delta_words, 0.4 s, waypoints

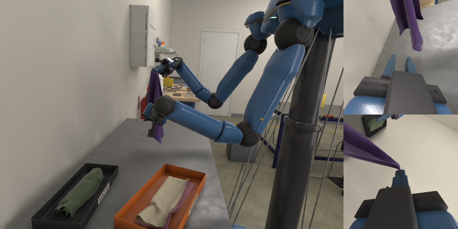R -85 61 1153, -53 19 -82, 37 -82 -43, 2. L -80 263 931, -28 46 84, 87 48 3, 30. Base. Camera 469, 1 24 97, 100 -5 0

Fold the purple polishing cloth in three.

R away 1 tipaway 0 close 2 L right 16 down 1 away 17 tipaway 5 ccw 9 tipright 10 B500500500
